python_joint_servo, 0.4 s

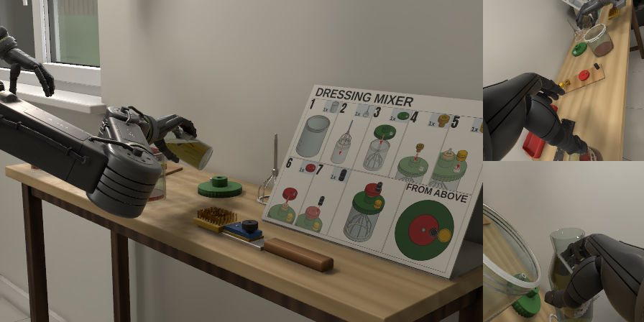R joints 51 46 -64 119 -6 -56 60, 591 -112 121, 69 2 -73, 68 32 66, 37, tips 13 8 104, 21 55 104, 3 60 105, -11 62 102, -24 60 92. L joints -3 101 12 114 119 -54 -23, 447 320 212, 6 -7 -100, -71 70 -9, 77, tips 13 5 104, 18 -84 106, 3 -84 105, -11 -84 102, -23 -81 89. Torso joints 683. Base. Camera -256 -1255 394, 65 73 -21, 74 -67 1
right.servo_j([0.887, 0.797, -1.116, 2.079, -0.103, -0.981, 1.040])
right.gripper.move(0.037)
right.move_thumb(0.013, 0.008, 0.104)
right.move_index(0.021, 0.055, 0.104)
right.move_middle(0.003, 0.060, 0.105)
right.move_ring(-0.011, 0.062, 0.102)
right.move_little(-0.024, 0.060, 0.092)
left.servo_j([-0.054, 1.755, 0.215, 1.996, 2.079, -0.948, -0.405])
left.gripper.move(0.077)
left.move_thumb(0.013, 0.005, 0.104)
left.move_index(0.018, -0.084, 0.106)
left.move_middle(0.003, -0.084, 0.105)
left.move_ring(-0.011, -0.084, 0.102)
left.move_little(-0.023, -0.081, 0.089)
torso.move(0.683)
base.move(0.000, 0.000, 0.000)

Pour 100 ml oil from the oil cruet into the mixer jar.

right.servo_j([0.891, 0.788, -1.152, 2.083, -0.207, -1.005, 0.965])
right.gripper.move(0.020)
right.move_thumb(0.017, 0.053, 0.089)
right.move_index(0.017, 0.033, 0.096)
right.move_middle(0.004, 0.043, 0.101)
right.move_ring(-0.010, 0.056, 0.101)
right.move_little(-0.023, 0.058, 0.091)
left.servo_j([-0.051, 1.752, 0.214, 1.996, 2.078, -0.949, -0.404])
left.move_middle(0.003, -0.084, 0.106)
left.move_ring(-0.011, -0.085, 0.102)
left.move_little(-0.023, -0.084, 0.088)
base.move(0.000, 0.000, -0.001)
